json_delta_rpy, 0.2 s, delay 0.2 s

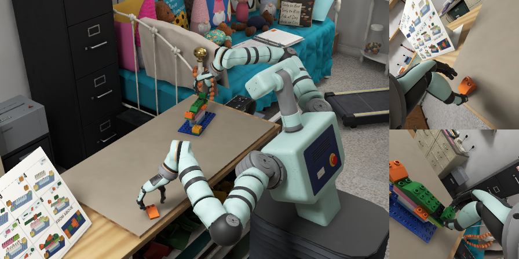R 613 -119 127, 0 -4 -100, 97 23 -1, 27, tips 12 19 104, 20 59 105, 5 59 105. L 362 489 59, -1 0 -100, -48 -88 0, 50, tips 12 -8 104, 20 -71 105, 5 -71 105. Base. Camera -489 1369 1092, 52 -67 -53, -79 -61 -1

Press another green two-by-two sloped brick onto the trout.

{"right": {"position": {"x": 1.6, "y": 0.9, "z": -4.8}, "grip": 0.15}, "left": {"grip": 0.63}}
